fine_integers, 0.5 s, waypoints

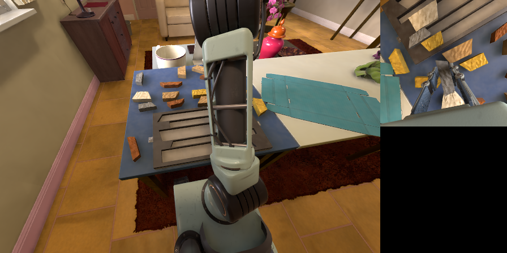R 470 -128 893, -23 5 -97, 26 97 -1, 32. Base. Camera -8 122 1253, 58 -10 -81, -18 -98 0
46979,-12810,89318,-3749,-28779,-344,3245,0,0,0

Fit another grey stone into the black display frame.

36556,-6176,89469,-16783,-24118,-2058,2064,1,0,0
